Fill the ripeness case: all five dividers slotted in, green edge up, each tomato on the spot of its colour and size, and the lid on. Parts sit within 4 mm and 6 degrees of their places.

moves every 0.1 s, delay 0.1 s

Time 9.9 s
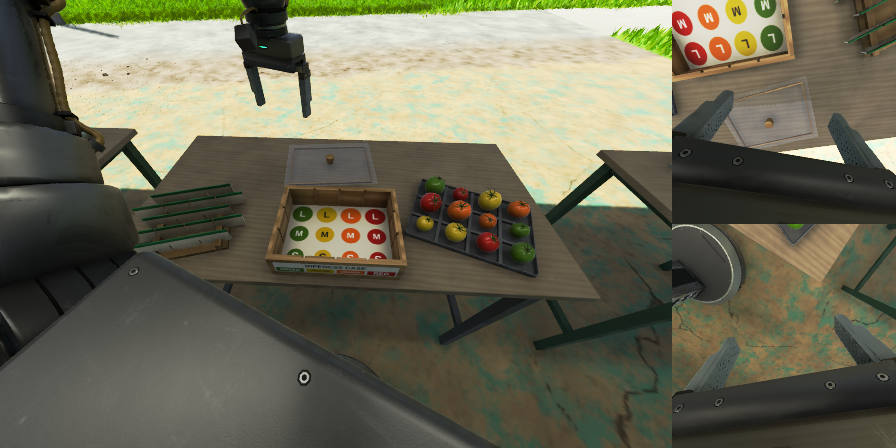C553 R627546279500600500578500562110e618479216 L471560375500600500411500545110e426488331 E526552

R500476499e499477500 L500476499e500477499
R500471500e497475501 L500471500e502475498
R500473500e497476501 L499473500e501476499
R500477500e499477500 L499476500e500477499
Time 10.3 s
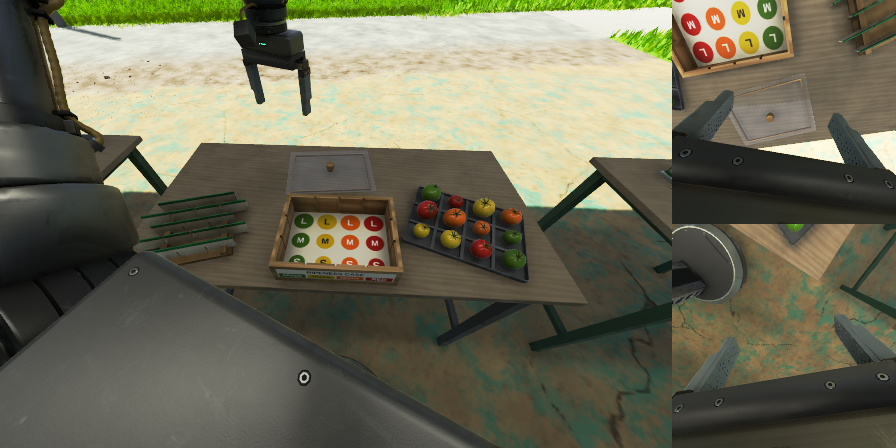C553 R627545279500600500578500562110e617479216 L471559375500600500411500545110e426488330 E526552

R500479500e500478500 L500479500e500478500
R500477500e500478500 L500478500e500478500
R500479500e500479500 L500479499e500479500
R500480500e501479500 L500480499e499479500
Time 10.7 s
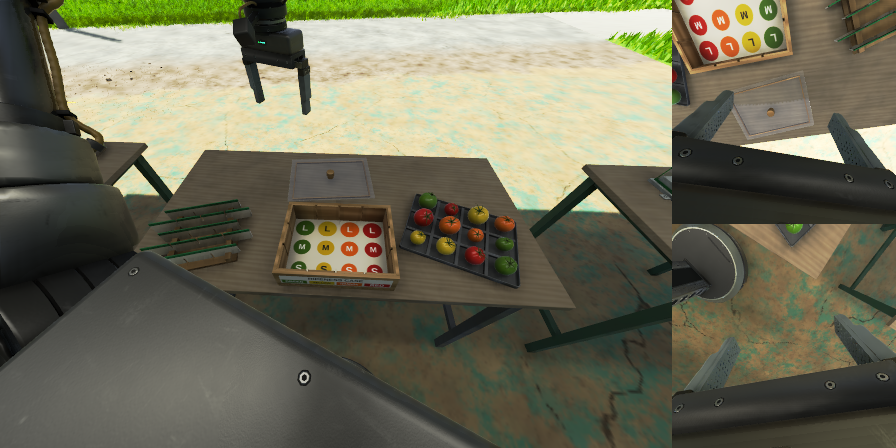C553 R627545279500600500578500562110e617479216 L471558375500600500411500545110e427488330 E526552

R500479500e501478500 L500479500e500479500
R500477500e500477500 L500477500e500478500
R500477500e500478500 L500477500e500478500
R500477500e500477500 L500477500e500477500
